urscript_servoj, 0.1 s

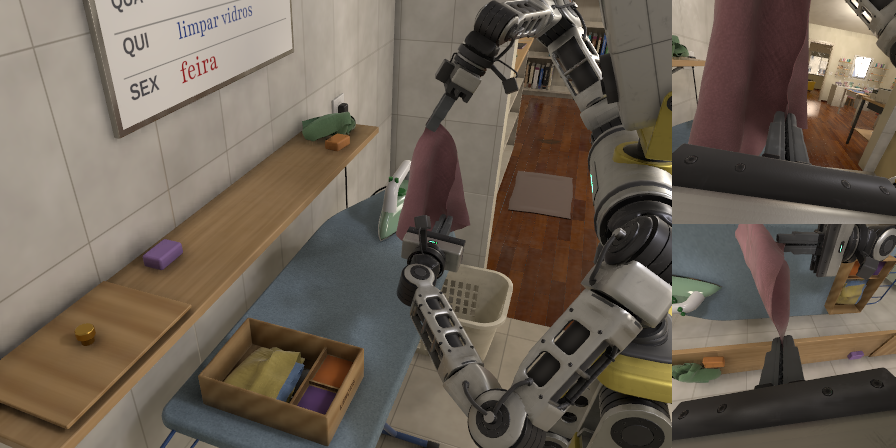R joints 141 38 -101 112 -68 78 -118, 404 -89 1283, 45 15 -88, -21 98 6, 2. L joints 32 34 -52 109 131 -39 -83, 360 -57 1087, -7 -99 9, -100 6 -7, 2. Torso joints 484. Base. Camera 236 941 1653, 30 -81 -50, -94 -33 -2
servoj([2.4580, 0.6551, -1.7672, 1.9522, -1.1945, 1.3657, -2.0585]) # right
rq_move(251) # right
servoj([0.5638, 0.5862, -0.9089, 1.9013, 2.2879, -0.6875, -1.4524]) # left
rq_move(251) # left
set_torso([0.484])
set_base([0.000, 0.000, 0.0000])

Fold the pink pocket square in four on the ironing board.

servoj([2.4948, 0.6221, -1.7951, 1.9513, -1.1845, 1.4005, -1.9287]) # right
rq_move(247) # right
servoj([0.5864, 0.6242, -0.9186, 1.9329, 2.2715, -0.6783, -1.4102]) # left
rq_move(247) # left
